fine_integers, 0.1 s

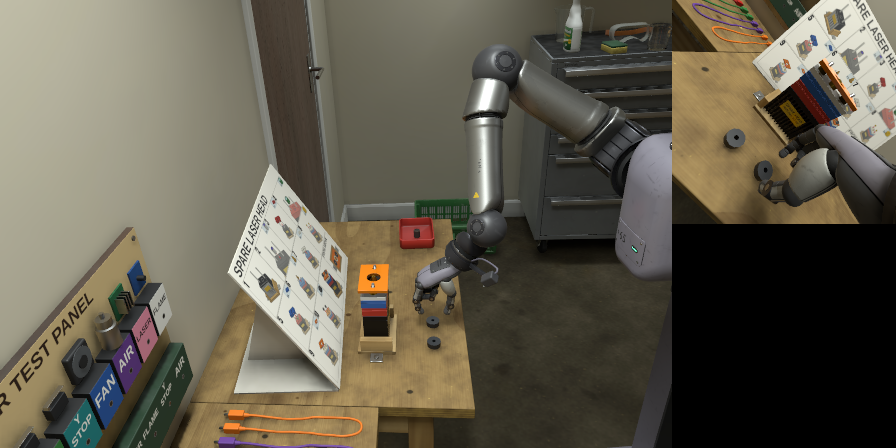R 441 -76 42, -1 0 -100, 99 -14 -1, 23, tips 13 14 105, 12 64 105, 5 37 62, -9 33 55. Base. Camera 586 770 734, 3 -87 -49, -100 2 -10
44084,-7596,4221,-23704,-20603,134,2331,1322,1432,10464,1218,6371,10535,521,3677,6242,-854,3350,5540,0,0,0

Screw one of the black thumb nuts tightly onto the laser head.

44076,-7594,3631,-23708,-20611,107,2305,1311,1403,10464,1197,6391,10534,537,3632,6293,-854,3354,5601,8,-5,2
